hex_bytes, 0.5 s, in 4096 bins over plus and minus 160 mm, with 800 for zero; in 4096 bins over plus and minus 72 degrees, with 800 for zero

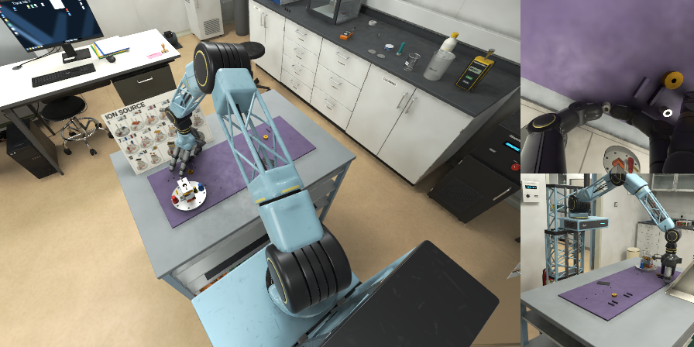R -338 902 796, 1 100 0, -51 0 -86, 10, tips 0 -19 158, 30 124 158, 0 14 160, -30 124 158. Base. Camera 913, 0 80 61, 100 0 0

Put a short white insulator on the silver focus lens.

84B8485CC8017FF82AFFF80080480980076787C80080D81580076E86C800800800
